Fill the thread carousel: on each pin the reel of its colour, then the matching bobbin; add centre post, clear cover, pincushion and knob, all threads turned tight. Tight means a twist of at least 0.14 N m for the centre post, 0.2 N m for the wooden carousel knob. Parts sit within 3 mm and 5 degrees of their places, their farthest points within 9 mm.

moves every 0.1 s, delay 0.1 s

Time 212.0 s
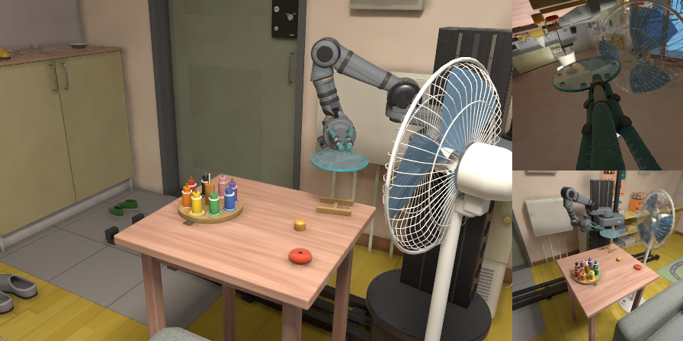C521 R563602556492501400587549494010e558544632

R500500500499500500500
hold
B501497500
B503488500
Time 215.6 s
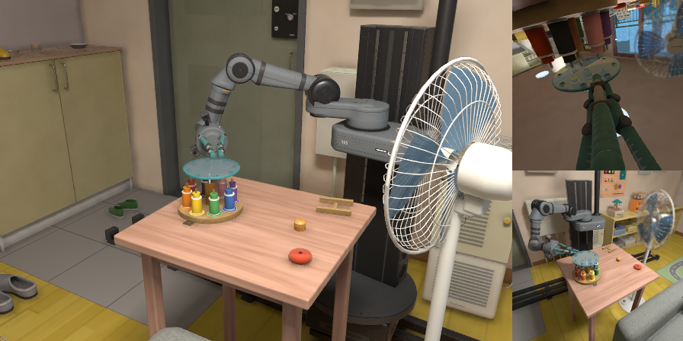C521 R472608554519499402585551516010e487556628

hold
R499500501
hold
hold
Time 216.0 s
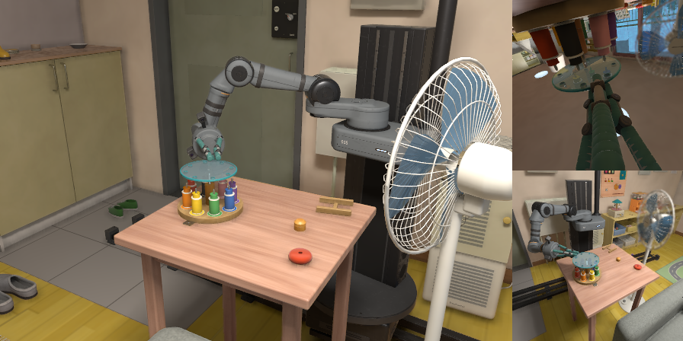C521 R470608553519499402585551516010e486558627

R501501499
R501503498
R501505499499499500500
R500505500
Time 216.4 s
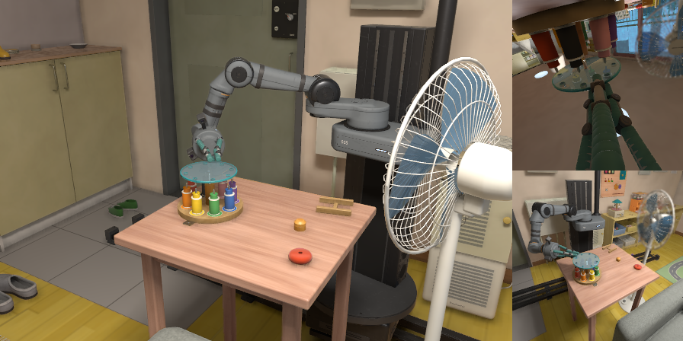C521 R470609552519498402585551516010e486559626

R500505500
R500505501
R500504501
R500505501
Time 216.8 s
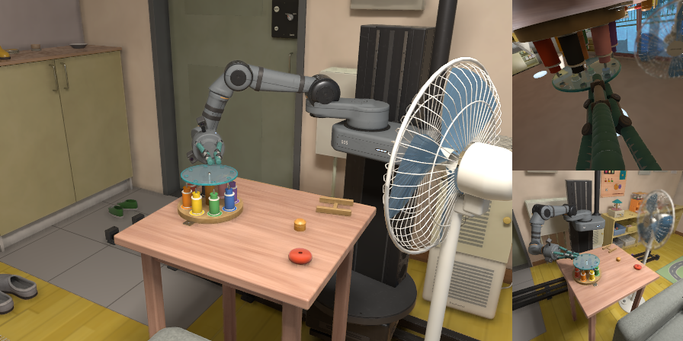C521 R471612552520498402585551516010e485562626

R499505501
R500505501
R500505501
R500504501
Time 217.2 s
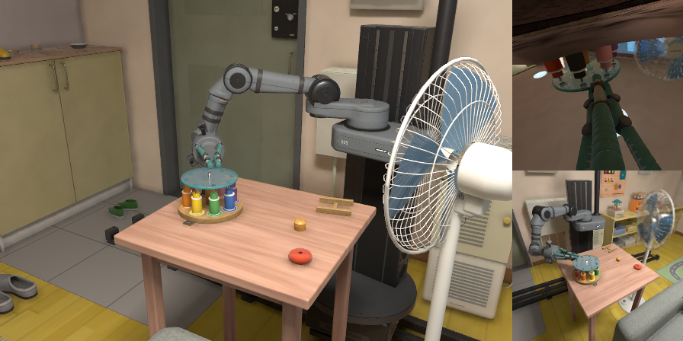C521 R471614552520498402585551516010e485564626

R500504501
R500505501
R500505501
R500505501
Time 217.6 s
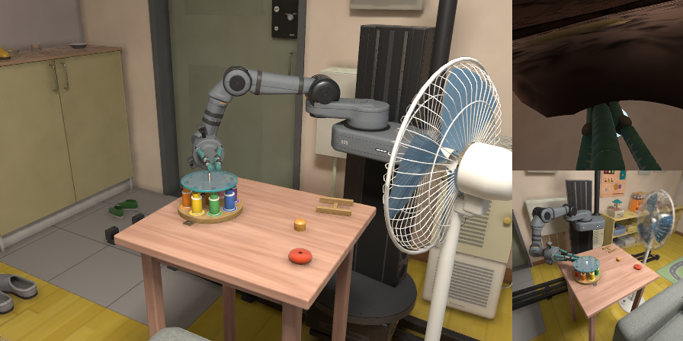C521 R471616552520498402585551516010e484566626

R500504501
R500504501
R500503501
R500500500500500500500
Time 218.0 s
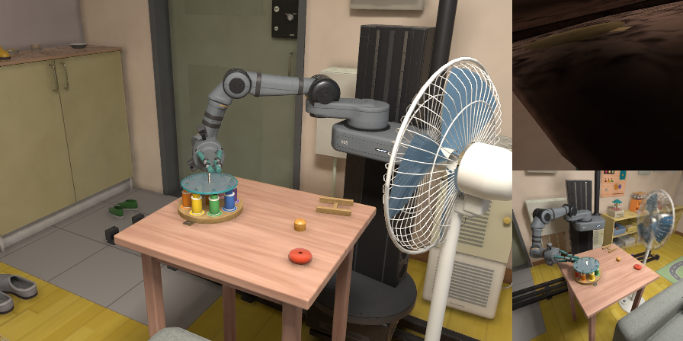C521 R471618552520497402585551516010e484568626

R500499500501500500500
hold
hold
hold
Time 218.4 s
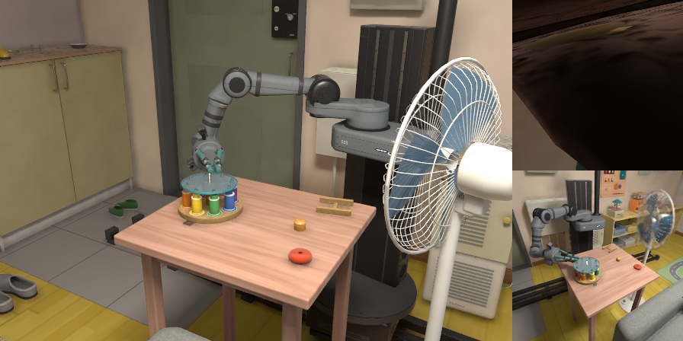C521 R471618552520498402585551516010e484567626

hold
R500500501500500500510
R500500501501500500508
hold
hold
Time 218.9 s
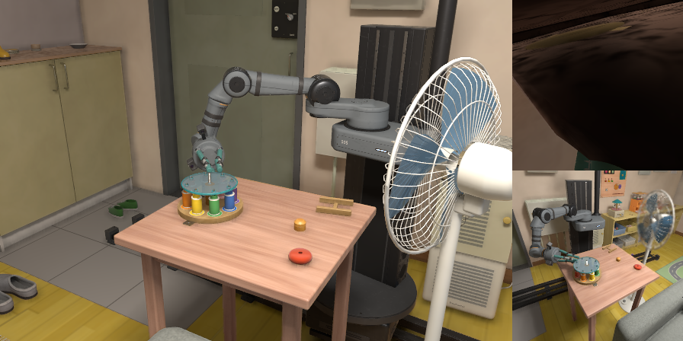C521 R470618552520499402585551517018e484567626

R500500500
R499500508
R497500517
R495499522
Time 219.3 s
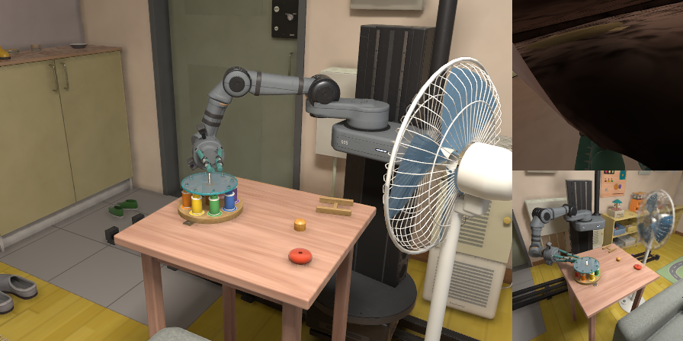C521 R470618555520499402584551517018e484567627

R496499520
R498500512
hold
hold
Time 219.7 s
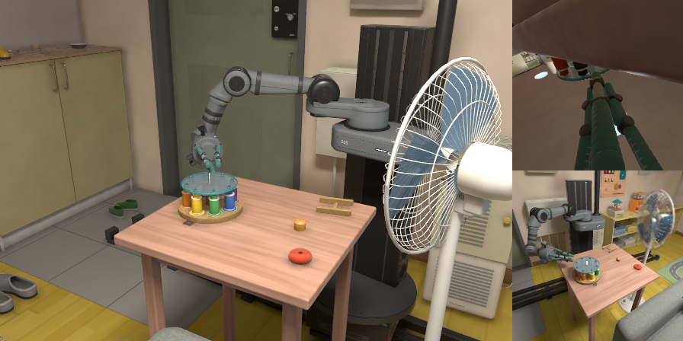C521 R469617562520499402584551517018e484568633

R500500500
R500499500500500500540
R500491500500500500540
R500480500500500500540
R501471498500500501540
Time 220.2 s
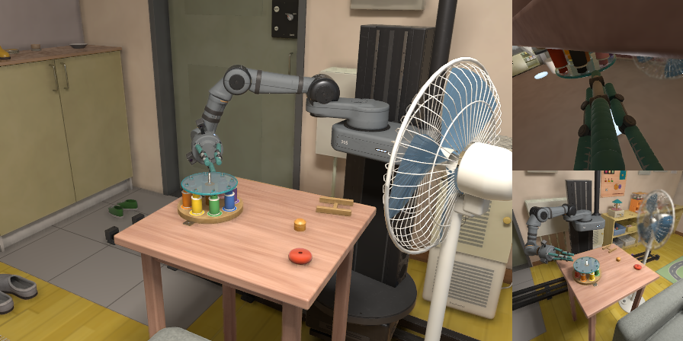C521 R469615562520499402585551517026e485566633

R503468495500498502540
R508473486502495506539
R514480476504492510500
R517488471505490512500
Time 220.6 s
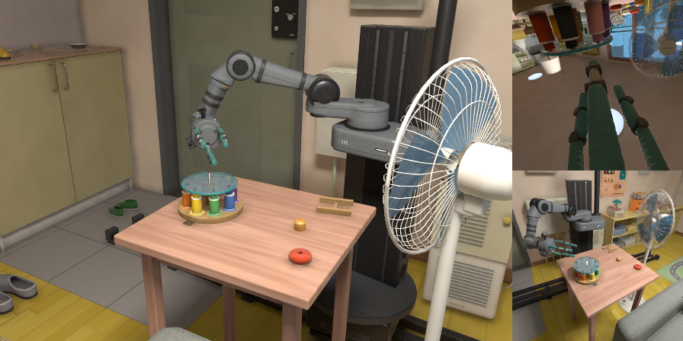C521 R471602557524503403580556522061e487554631

R517494471506490513500
R515498473506490513500
R515499474505490513500
R515500473505490513500
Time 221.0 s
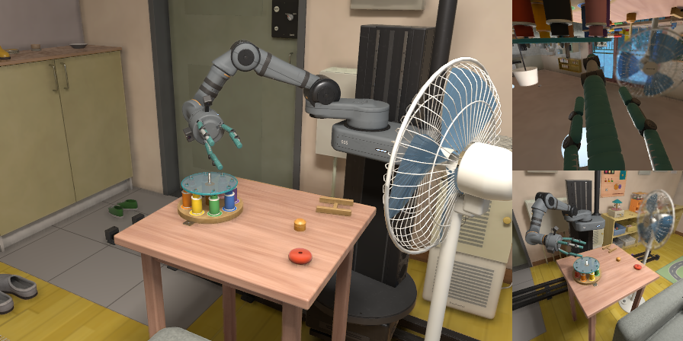C521 R478600545537518409563567539077e491545620

R515501474506490513500
R514502476506490513500
R513503477506490513500
R513503476506490513500
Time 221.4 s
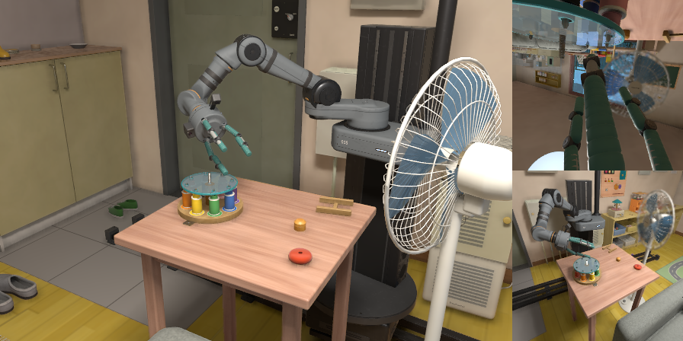C521 R485601534546533417542574553077e495539609

R514503476506490514500
R513504477506490514500
R512504478506490513500
R512504478506490513500
